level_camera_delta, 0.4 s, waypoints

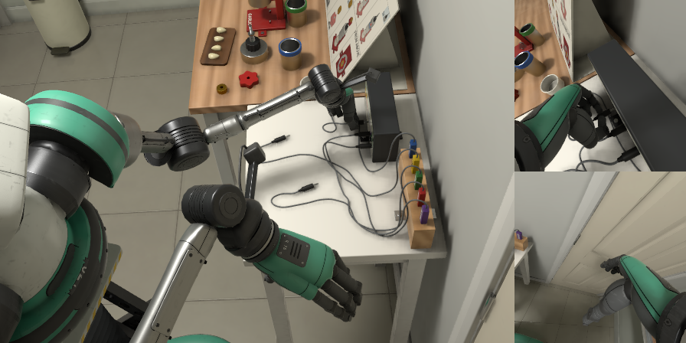R -14 770 368, 0 100 0, 96 0 -27, 96, tips 15 -12 123, 21 106 124, 4 106 125, -13 107 122, -28 104 102. L 109 1136 964, 27 93 -26, -6 -26 -96, 0, tips 19 -33 107, 19 -53 109, 6 -45 63, -10 -42 56, -22 -42 51. Base. Camera 2025, -9 80 59, 99 12 0

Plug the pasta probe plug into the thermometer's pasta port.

R500500500 L505500500500500500499t500491495i503513491m500500500r500500500l500500500 B500500500
